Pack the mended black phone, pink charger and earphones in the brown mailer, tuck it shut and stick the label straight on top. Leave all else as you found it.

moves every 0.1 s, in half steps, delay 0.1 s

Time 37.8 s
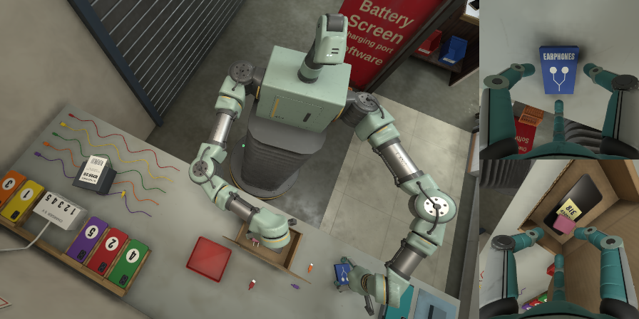C572 R527714252500600500480500402055t500465646i530518647m469518647e478674299 L614741211499600500418500443086t500551647i544474647m456474647e644658271

L497522503
hold
L497504503
hold
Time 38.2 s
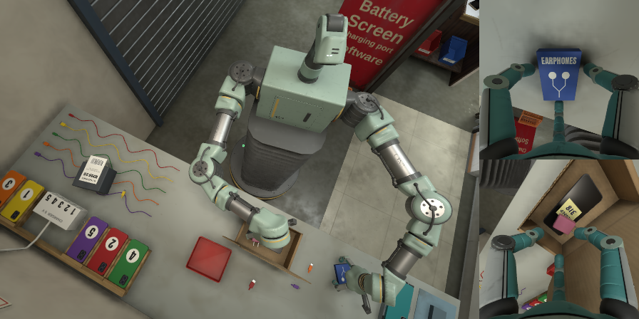C572 R527714252500600500480500402055t500465646i530518647m469518647e478674299 L614745211499600500418500443086t500551647i544474647m456474647e644661270

Lt500496500i497502500m503502500
Lt500488500i490506500m510506500
Lt500488500i490506500m510506500
Lt500488500i490506500m510506500
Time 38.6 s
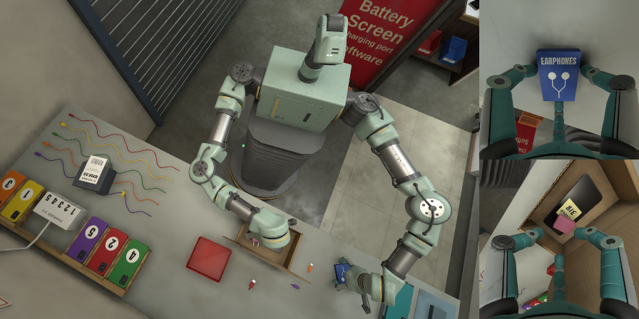C572 R527714252500600500480500402055t500465646i530518647m469518647e478674299 L614745211499600500418500443072t500543647i538478647m462478647e644661270

Lt500499500i499501500m501501500
Lt500497499i495503499m505503499
Lt500493498i490506497m509506497
Lm510506497
Lm509505498
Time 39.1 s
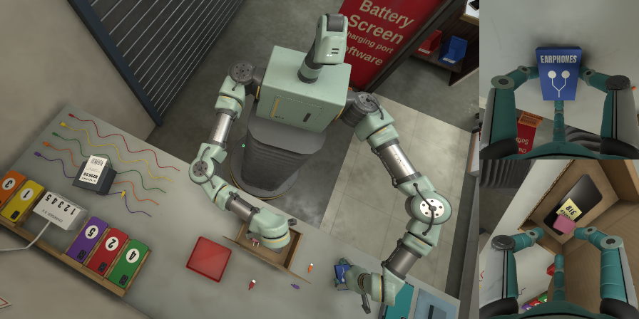C572 R527714252500600500480500402055t500465646i530518647m469518647e478674299 L613745211499600500418500443065t500540647i535479647m465480647e644661270

Lm508504498
Li492506498
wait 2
L500484504
L500470504
R497496503 L500446504
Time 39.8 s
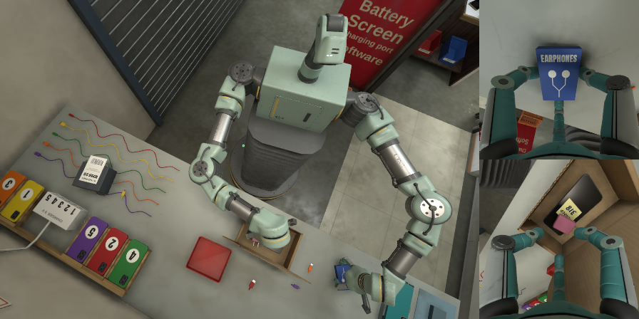C572 R527714252500600500480500402055t500465646i530518647m469518647e478674299 L614745211499600500418500443064t500540647i535480646m466480646e644661270

R495494504 L497426503
R484486509495506498500 L491408508500498500500
R470476517490512498500 L483400516500496500500e495438509
R447460528481520497500 L470404526498492501500e499438512
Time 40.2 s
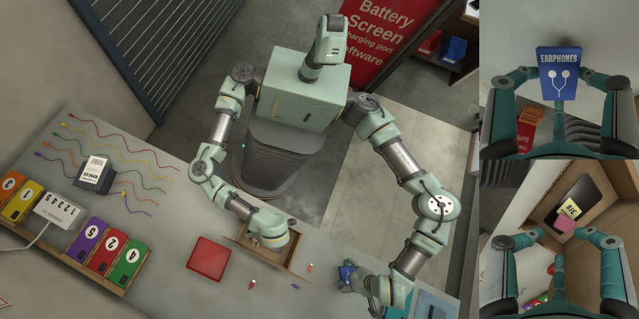C572 R526714253500600499478499402055t500465646i530518647m469518647e477673299 L613734211499600500418499443064t500540647i535480646m466480646e645655271

R427446537475528493500 L459414536498490501500e501448513
R401430548467538490500 L446432546497486503500e502460510
R384416555462546488500 L436450552498482505500
R370408562458550484500e356472596 L429462557498480505500
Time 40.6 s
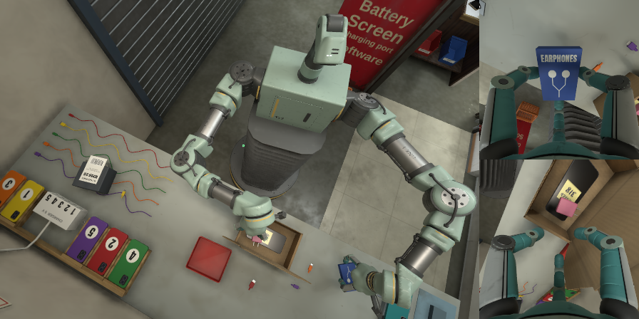C572 R515706258502599485463487408055t500465646i530518647m469518647e463670305 L607721216498600499421498438064t500540647i535480646m466480646e646646274

R364404564457552482500e362480609 L424468560496480506500
R363402567457552477500e368486623 L423472562496478506500
R363402567457552473500e382490630 L420472561498478505500i492507498m507504499
R367406565459548472500e392500637 L412478563500478504500
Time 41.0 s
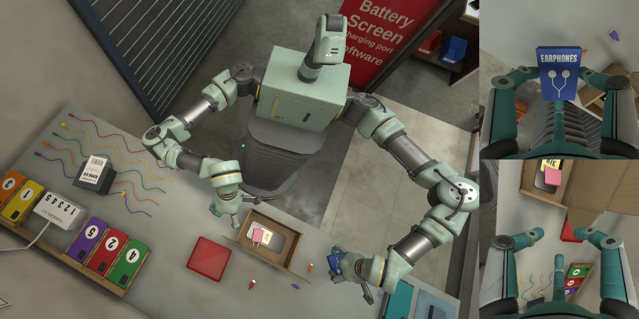C572 R494691266505592461437472427055t500465646i530518647m469518647e441666322 L595717225495600496429494430064t500540647i535480646m466480646e647642275

R372410563461544471500e407508637 L401480563502478504500
R379416558463540470500e423510632 L387484565501476502500
R386420554466538471500e436514628 L374490566504474498500e450494485
R396426552468534472500e449516623 L361494566505472496500e390490469
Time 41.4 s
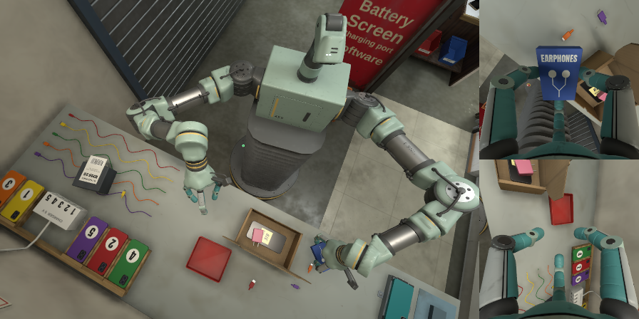C572 R474677275507581441418471451055t500465646i530518647m469518647e425666344 L579714234494600496439493421064t500540647i535480646m466480646e642639274

R405432548471530473500 L353504564507470495500e371494469
R418440542474524476500 L358514556506472493500
R431450537478520479500 L374524547507476495500
R447460528482514484500 L401530533505482496500
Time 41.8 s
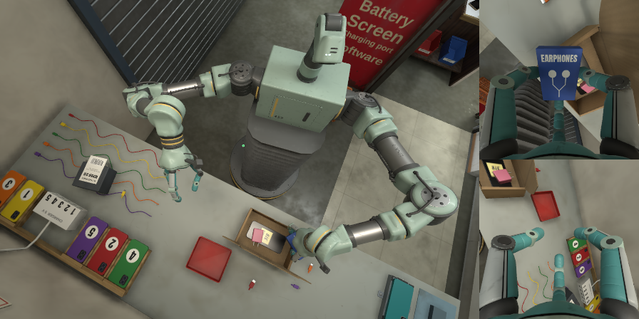C572 R459666282507569428408477469055t500465646i530518647m469518647e418668363 L557715244498600498451497413064t500540647i535480646m466480646e625637270

R463468521488510488500 L428534521504486498500
R480478513492506492500 L456532510
R492486508496504495500 L477528502
L491518500500498500500
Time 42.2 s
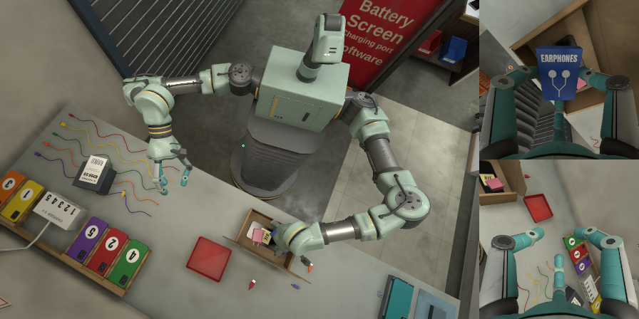C572 R453662285507564423405482476055t500465646i530518647m469518647e416668372 L545720247500600500458500409064t500540647i535480646m466480646e611640268

hold
hold
Lt500492498i492507498m506505498
hold
hold
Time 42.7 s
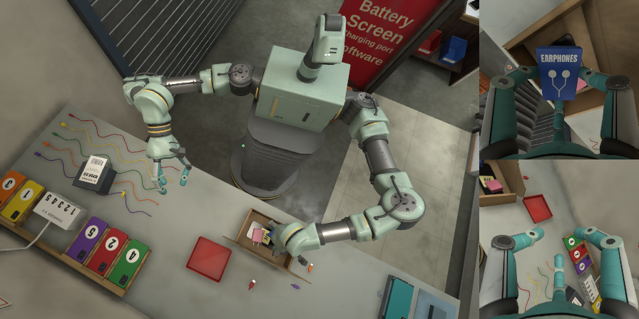C572 R452661285507563423404483477055t500465646i530518647m469518647e415668373 L544722247500600500458500409063t500540647i535480646m466481646e609642267

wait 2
R506498499 L504498500
L506498499
R507496501
R505496502 L505498502
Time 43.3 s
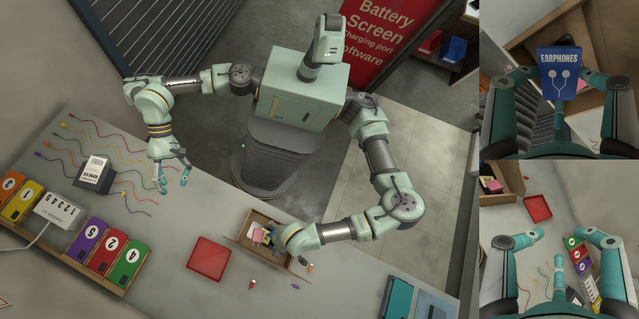C572 R453662285507563423404483477055t500465646i530518647m469518647e415668373 L544722247500600500458500409063t500540646i535480646m466481646e609642267

hold
hold
hold
L502504499
L501514497
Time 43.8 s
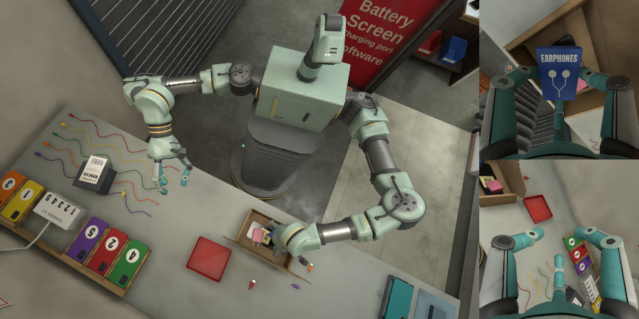C572 R453662285507563423404483477055t500465646i530518647m469518647e415668373 L545722247500600500458500409063t500540646i535480646m466481646e609642267

L500536496
L500554496
L501570497
L503576501m505504499
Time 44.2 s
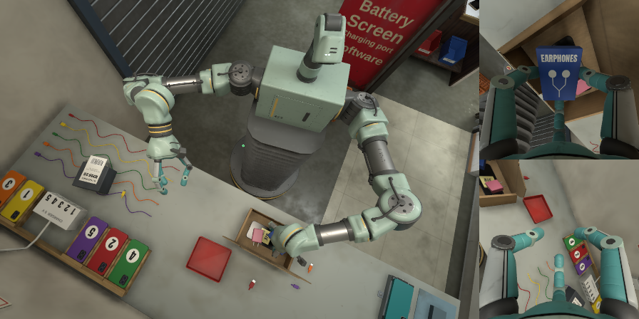C572 R453662285507563423404483477055t500465646i530518647m469518647e415668373 L544727246500600500458500409063t500540646i535480646m466481646e608645266

L503568501
L503554503
L503536503
L503522503t500494499i494505499m504503500
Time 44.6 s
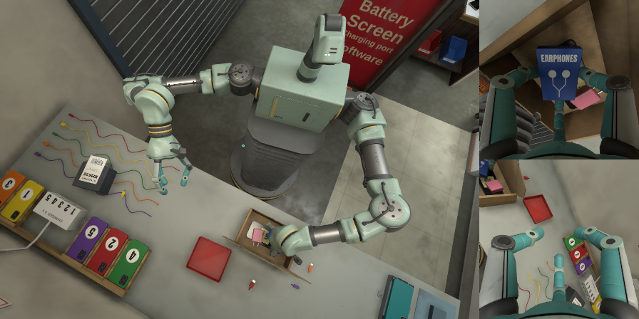C572 R453662285507563423404483477055t500465646i530518647m469518647e415668373 L544738246500600500458500409064t500540646i535480646m466481646e607653265

Lt500498500i498502500m501501500
Lt500501500i501500500m499500500
Lt500502500i502499500m498499500
L501498502t500503500i503499500m497498500
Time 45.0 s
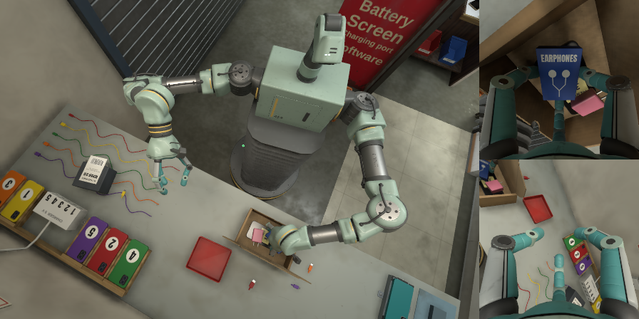C572 R453661285507563423404483477055t500465646i530518647m469518647e415668373 L544741246500600500458500409065t500541647i535480647m465480647e607655265

Lt500503500i502499500
Li502499500
Li501499500m499499500
Lm499499500
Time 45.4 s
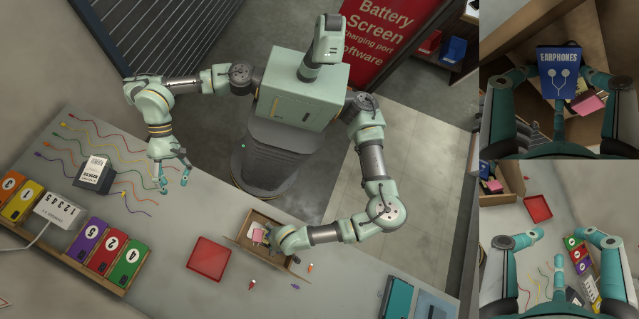C572 R453662285507563423404483477055t500465646i530518647m469518647e415668373 L544741246500600500458500409073t500545647i538478647m462478647e607655265

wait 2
L503486503
L504472505
L506450508
L508428509
R508496499500498500500 L512404512499498503500
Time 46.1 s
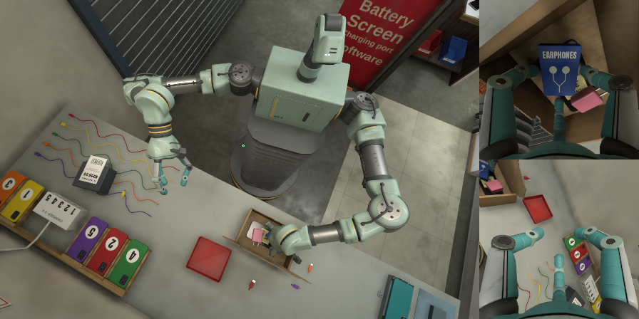C572 R453662285507563423404483477055t500465646i530518647m469518647e415668373 L544739246500600500458500409073t500545647i538478647m462478647e608653265

R515498494499494503500 L519382513499496507500
R531500480498488505500 L530368513497490514500
R546502467496480511500t500496500i504502500m496502500 L543360509497482523500t500499500i499500500m501500500
R568504446493468514500t500492500i507504500m493504500 L559358505496474537500t500495499i494503499m505503499
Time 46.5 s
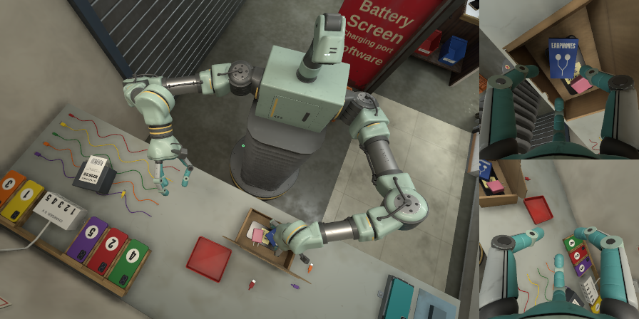C572 R454662284509563423405482474055t500465646i530518647m469518647e416669371 L546722248497600499460498408073t500545647i538478647m462478647e614643267

R586506432491460519500i506503500e530532395 L574360498497466547500t500499500i499500500m501500500
R604508417488452523500 L582364492499460557500
R614508411486448523500 L581368486501458563500
R617508407484446524500 L568374470505456566500i501500500m499500500
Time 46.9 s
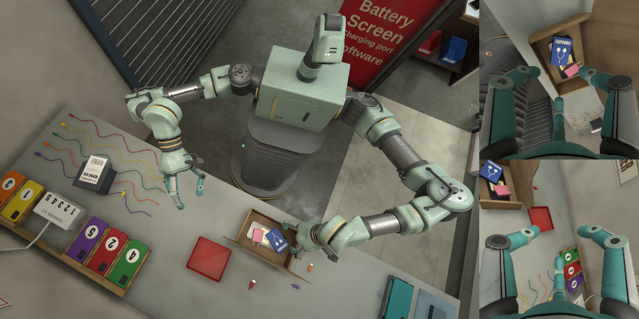C572 R464663276517562423412474460068t500457646i536521647m464521647e419672357 L554703248479598496474490404068t500542646i536479646m464479646e637636273

R617510409483446525500e573542372 L548382455512458567500e607534545
R616510412483450527500e581540375 L519396433520460565500
R613510415483452527500 L492408416526464563500
R605512421485458526500 L468428403529468557500
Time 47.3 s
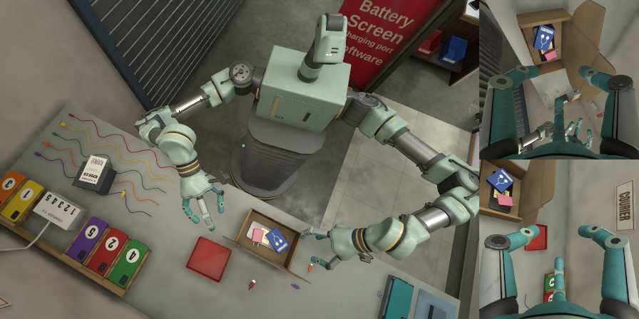C572 R482664261531559425431459440070t500457646i537521647m463522647e429678338 L563683242448585490501489401070t500543647i537479646m463479646e657641281

R595516428486462523500 L454446400529474551500
R578520439487470521500 L451464412525480542500
R560520452489476516500e560530447 L456478430521484532500
R541520469491484510500 L467492454514490522500
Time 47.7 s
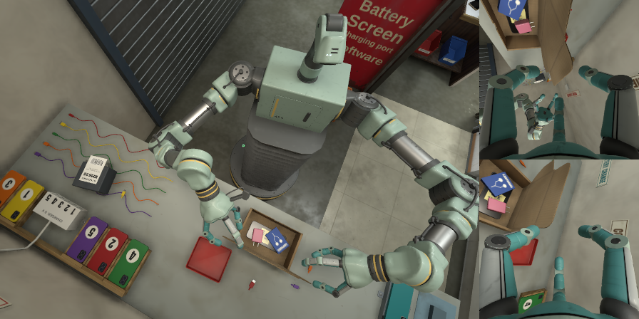C572 R500667247540558429455445429070t500457646i537521647m463522647e441682323 L557671225425565492519510402070t500543647i537479646m463479646e653647277

R524516481 L477502473508494514500
R511510491
R505504498 L493502499501498502500
hold
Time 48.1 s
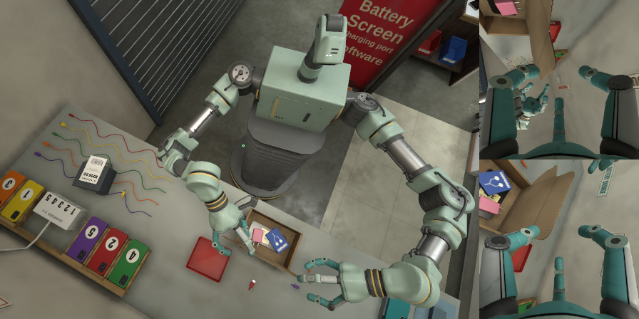C572 R506671242542558430463441428070t500457646i537521647m463522647e446685319 L552671219419558493522519404070t500543647i537479646m463479646e648650274

R499498503500500500500
hold
hold
hold
hold
